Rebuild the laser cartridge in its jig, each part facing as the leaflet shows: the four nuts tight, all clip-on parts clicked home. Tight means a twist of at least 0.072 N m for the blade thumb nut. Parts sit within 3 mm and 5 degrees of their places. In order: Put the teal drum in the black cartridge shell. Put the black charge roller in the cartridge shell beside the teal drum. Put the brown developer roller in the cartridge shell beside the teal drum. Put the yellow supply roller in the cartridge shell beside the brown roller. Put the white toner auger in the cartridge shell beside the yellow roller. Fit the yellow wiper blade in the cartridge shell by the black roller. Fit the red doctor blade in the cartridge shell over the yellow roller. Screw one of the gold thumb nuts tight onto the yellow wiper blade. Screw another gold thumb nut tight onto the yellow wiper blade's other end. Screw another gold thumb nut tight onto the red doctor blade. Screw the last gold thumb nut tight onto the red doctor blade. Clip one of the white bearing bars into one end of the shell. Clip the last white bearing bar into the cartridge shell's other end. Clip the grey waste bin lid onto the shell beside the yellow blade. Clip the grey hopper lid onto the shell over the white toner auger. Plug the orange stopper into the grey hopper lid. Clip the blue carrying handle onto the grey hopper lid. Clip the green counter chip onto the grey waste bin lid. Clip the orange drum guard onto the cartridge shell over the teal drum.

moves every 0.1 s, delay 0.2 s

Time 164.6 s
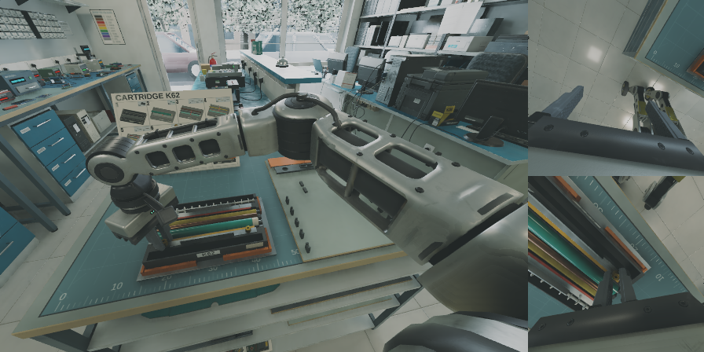C536 R438595311500600500448500415013e509529320 L374556253500600500591500542110e379505181 E475537

R500500501500555500500
R500500501501555500500e500495499
R500500501501555500500
R500500501500555500500e499495499
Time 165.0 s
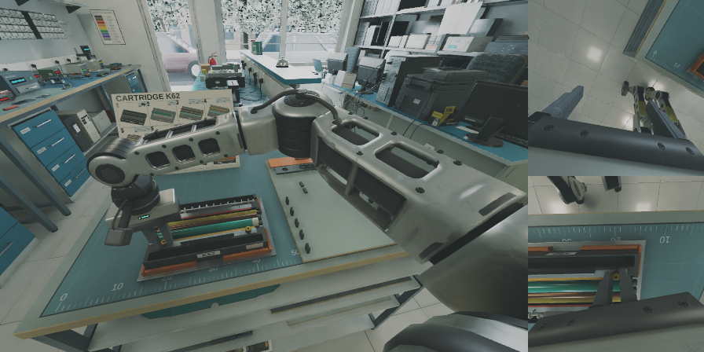C536 R438595311500600500402500480013e508527319 L375556253500600500591500542110e379506181 E475537

R500500501500555500500
R500500501500555500500e500494499
R500500501500555500500
R500500501501555500500
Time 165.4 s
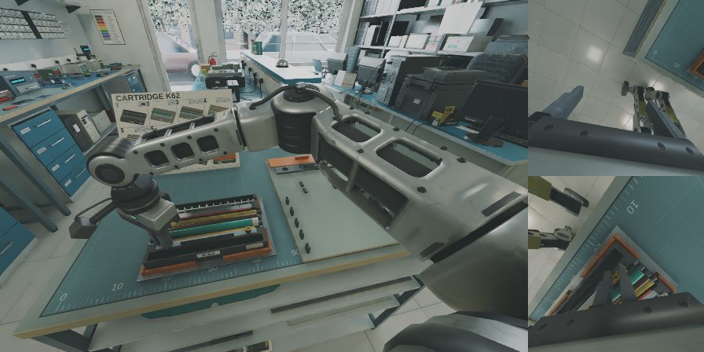C536 R438595311500600500419500559013e508525319 L374556253500600500591500542110e379505181 E475537

R500500501501555500500e498494498
R500500501500555500500
R500500501500555500500e499493498
R500500501500554500500
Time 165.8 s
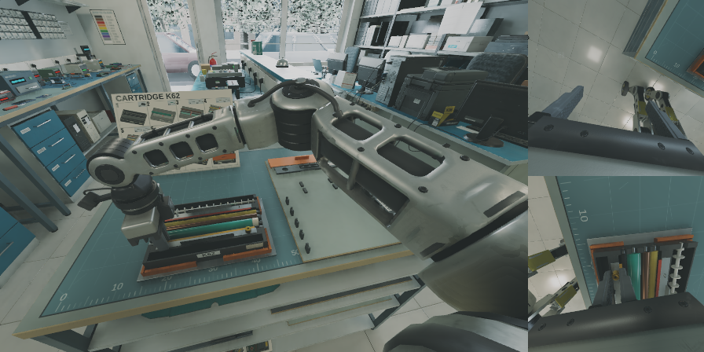C536 R438595311500600500488500599013e508523318 L375556253500600500591500542110e379505181 E475537

R500500501500554500500e498491497
R500500501500555500500
R500500501500555500500
R500500501501555500500e498492497
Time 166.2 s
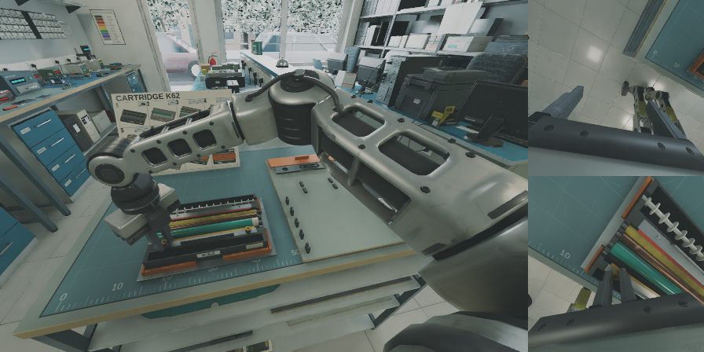C536 R438595311500600500572500569013e507520317 L375556253500600500591500542110e379505181 E475537

R500500501501555500500
R500500501500555500500e497491496
R500500501500555500500
R500500501500554500500
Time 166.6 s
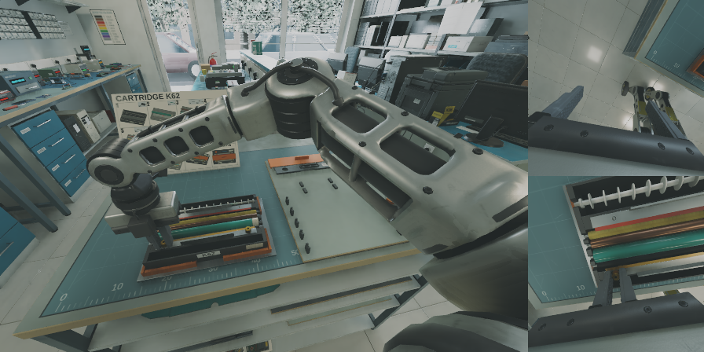C535 R438595311500600500600500504013e506517316 L374556253500600500591500542110e379505181 E475537

R500500501501554500500e497490495
R500500501501555500500
R500500501500551500500e496489493
R500500501500532500500
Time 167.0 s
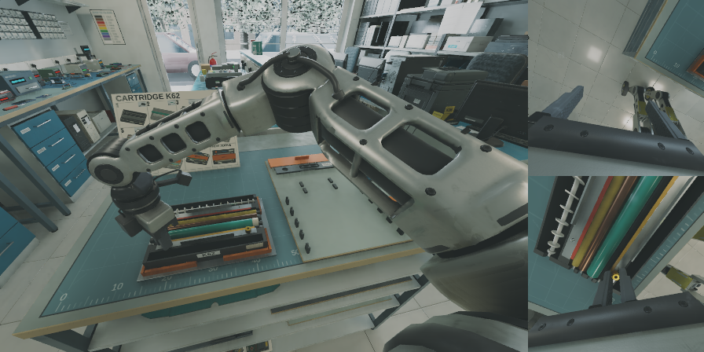C536 R438595311500600500571500430013e505514314 L374556253500600500591500542110e379505181 E475537

hold
R500500501501502500500
hold
hold
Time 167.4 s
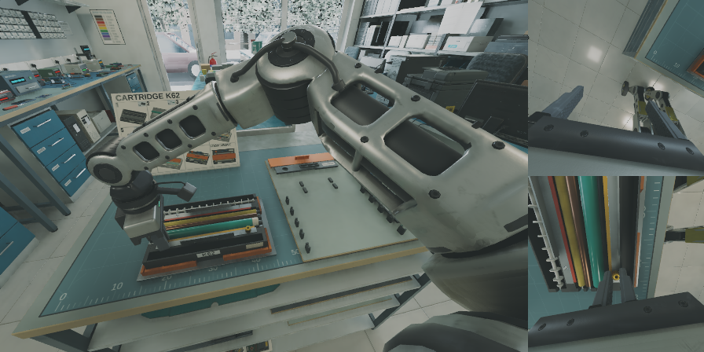C536 R438595311500600500539500408013e504511313 L375556253500600500591500542110e379505181 E475537

R500500501500499500510
R500500501500499500506
R500500500500496500500
R500500499500477500500
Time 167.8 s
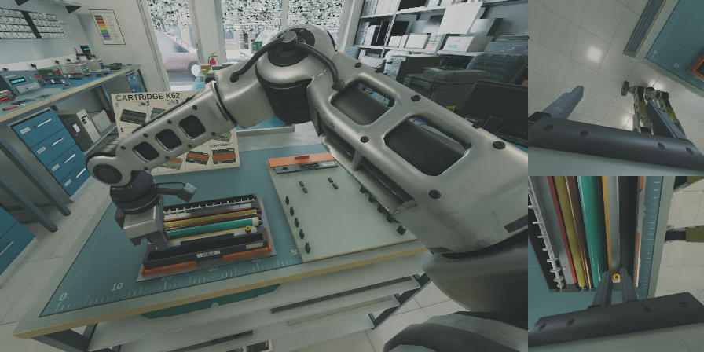C536 R438595311500600500539500408023e504511313 L375556253500600500591500542110e379505181 E475537

R500500499500456500500
R500501500500447500500e502509505
R500501500500446500500
R500500500500445500500
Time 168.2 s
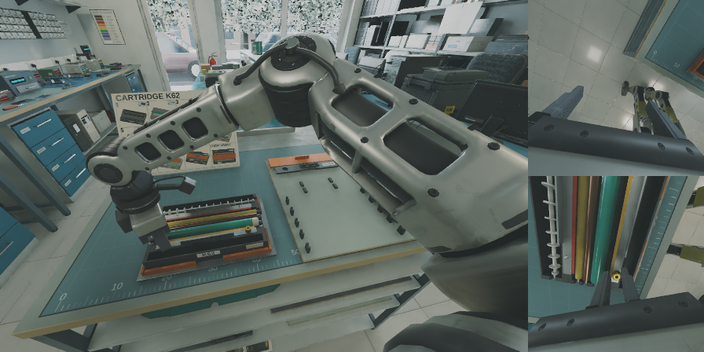C536 R438595311500600500574500433019e505514315 L375556253500600500591500542110e379505181 E475537

R500500500500445500500e503508504
R500500500500445500500
R500500500501445500500
R500500500500445500500e501506502
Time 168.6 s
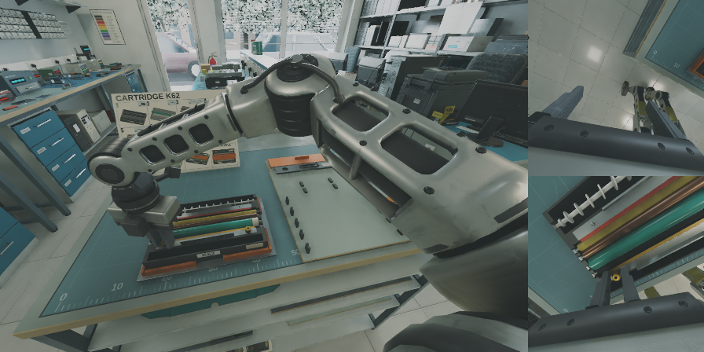C536 R438595311500600500600500509019e507518317 L375556253500600500591500542110e379505181 E475537

R500500500500446499500
R500500500500446499500
R500500500500445500500e501505502
R500500500500445500500
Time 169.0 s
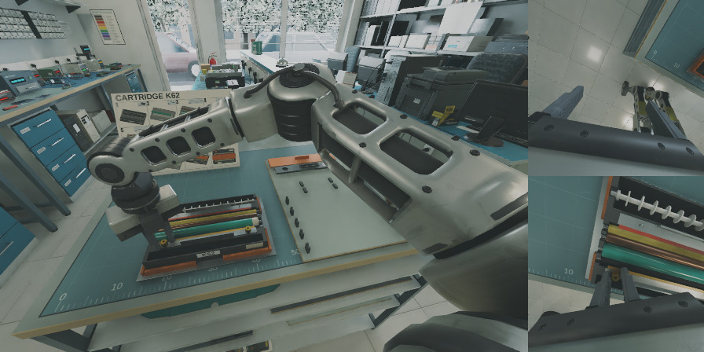C536 R438595311500600500561500579019e507522318 L375556253500600500591500542110e379505181 E475537

R500500500500445500500
R500501500500445500500e501504501
R500500500500445500500
R500500499500445500500
